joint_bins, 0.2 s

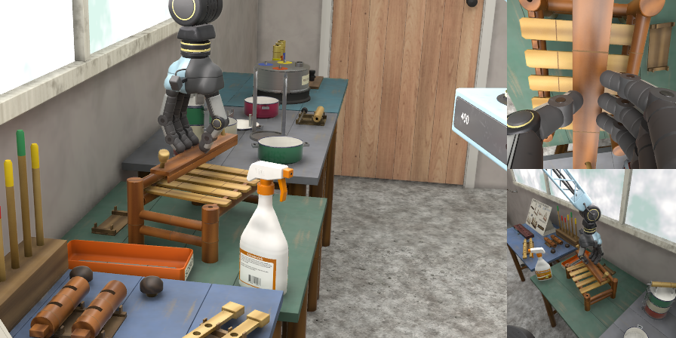R joints 28 41 -5 102 6 37 -7, 628 -357 201, 0 0 -100, 87 -50 0, 18, tips 0 -23 176, 30 18 179, 0 18 179, -30 18 178. Torso joints 468. Camera 698 1229 654, -12 -94 -31, -99 11 3

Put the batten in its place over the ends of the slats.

130 120 129 151 129 113 124 5 128 128 128 128 128 128 128 128 128 128 128 128 128
